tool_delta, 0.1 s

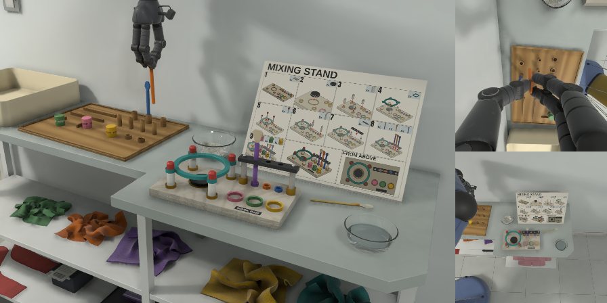R -224 287 1342, 0 100 0, -47 0 -88, 0, tips 0 -11 176, 15 10 178, -15 8 178. Base. Camera 518, 1 40 92, 100 -3 0

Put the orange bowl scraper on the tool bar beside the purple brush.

R560524481499500499500t500510496i500493498m500492497 B500500500
